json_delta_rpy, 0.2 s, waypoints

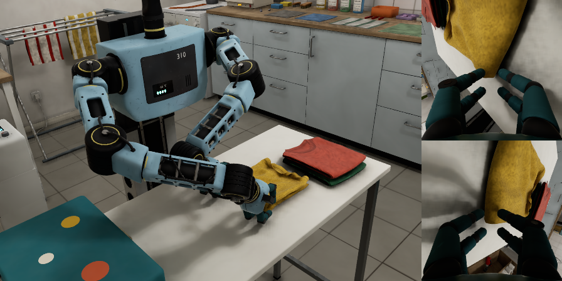R 505 -6 35, -21 63 -74, -23 71 67, 20, tips 19 -19 129, 19 17 129, -19 17 129, -19 -17 129. L 337 -19 35, -21 63 -75, 23 -71 -67, 21, tips 18 18 130, 19 -18 129, -19 -18 129, -19 18 129. Base. Camera 1087 -632 688, -69 55 -47, 64 76 -6

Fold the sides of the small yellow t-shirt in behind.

{"right": {"position": {"x": -1.0, "y": 1.5, "z": -3.8}, "rotation": {"roll": -0.1, "pitch": -0.2, "yaw": -0.1}, "grip": 0.28, "thumb": {"thumb_x": 0.0, "thumb_y": -4.3, "thumb_z": 1.6}, "index": {"index_x": 0.0, "index_y": 6.5, "index_z": 2.3}, "middle": {"middle_x": 0.0, "middle_y": 6.5, "middle_z": 2.3}, "ring": {"ring_x": 0.0, "ring_y": -6.5, "ring_z": 2.4}}, "left": {"position": {"x": -0.8, "y": 0.9, "z": -4.0}, "grip": 0.28, "thumb": {"thumb_x": 0.5, "thumb_y": 5.7, "thumb_z": 1.8}, "index": {"index_x": 0.0, "index_y": -5.1, "index_z": 1.8}, "middle": {"middle_x": 0.0, "middle_y": -5.7, "middle_z": 1.7}, "ring": {"ring_x": 0.0, "ring_y": 5.6, "ring_z": 1.8}}, "base": {"forward": 0.0, "left": -0.7, "turn_left": 0.0}}
